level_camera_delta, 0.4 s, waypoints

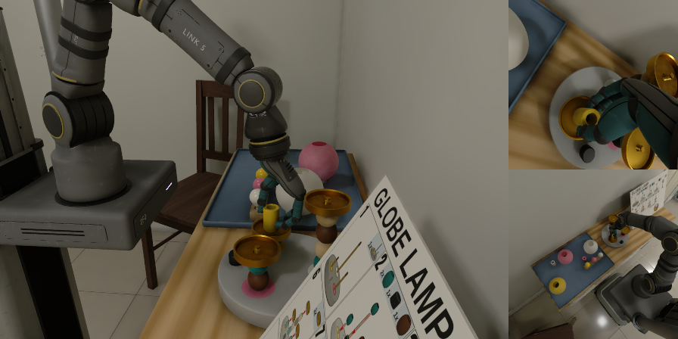R 24 315 570, -38 90 19, 82 43 -39, 25, tips 12 20 104, 19 57 105, 4 58 105. Base. Camera 410, -1 38 93, 100 3 0

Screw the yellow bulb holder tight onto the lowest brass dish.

R497500499500618502486t503523493i499486496m500491497 B500500500
